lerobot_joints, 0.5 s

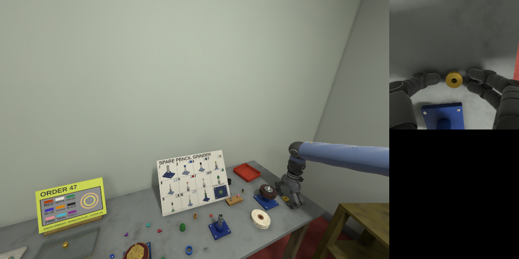R joints 100 35 -119 78 -68 12 -75, 899 -329 3, 0 0 -100, -88 -48 0, 55, tips 0 -39 159, 15 38 160, -15 38 160. Torso joints 644. Base. Camera 146 22 701, 89 28 -35, 30 -95 -1
{"j1.pos": 99.6, "j2.pos": 35.1, "j3.pos": -119.5, "j4.pos": 78.1, "j5.pos": -68.0, "j6.pos": 12.2, "j7.pos": -75.0, "grip.pos": 36, "thumb_x.pos": 0.0, "thumb_y.pos": -39.5, "thumb_z.pos": 159.1, "index_x.pos": 15.2, "index_y.pos": 38.3, "index_z.pos": 159.9, "middle_x.pos": -15.2, "middle_y.pos": 38.4, "middle_z.pos": 160.0, "t1.pos": 644.5, "forward.pos": 0.0, "left.pos": 0.0, "turn_left.pos": 0.0}

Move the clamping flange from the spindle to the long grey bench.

{"j1.pos": 103.1, "j2.pos": 35.1, "j3.pos": -120.0, "j4.pos": 79.6, "j5.pos": -69.9, "j6.pos": 14.0, "j7.pos": -74.8, "grip.pos": 33, "thumb_x.pos": 0.0, "thumb_y.pos": -37.1, "thumb_z.pos": 159.3, "index_x.pos": 15.2, "index_y.pos": 34.8, "index_z.pos": 160.0, "middle_x.pos": -15.2, "middle_y.pos": 34.8, "middle_z.pos": 160.0, "t1.pos": 643.6, "forward.pos": 0.0, "left.pos": -0.1, "turn_left.pos": 0.0}
